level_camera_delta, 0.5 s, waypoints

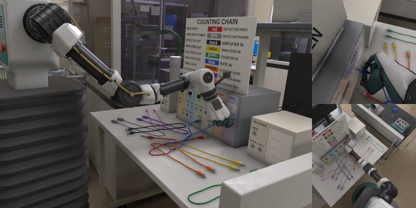R 293 372 1058, 22 80 55, 45 42 -79, 0, tips 16 39 105, 19 63 108, 6 45 63, -10 43 56, -22 42 50. Base. Camera 1266, 1 27 96, 100 -3 0

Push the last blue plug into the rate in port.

R508496507501501498501t505518488i503482490m500499500r500500499l500500500 B500500500
